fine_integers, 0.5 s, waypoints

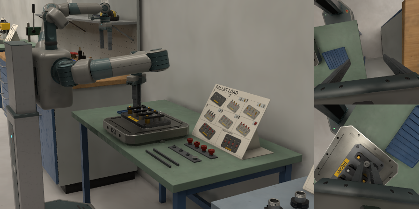R 475 -138 140, 0 0 -100, 86 50 0, 22. L 540 469 393, 0 0 -100, 0 100 0, 128. Base. Camera -513 -2217 703, 46 86 -24, 88 -47 0
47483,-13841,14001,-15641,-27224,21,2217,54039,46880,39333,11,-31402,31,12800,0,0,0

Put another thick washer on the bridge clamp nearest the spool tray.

47451,-13810,13627,-15640,-27232,9,14,54023,46865,39347,11,-31401,34,12800,2,0,1
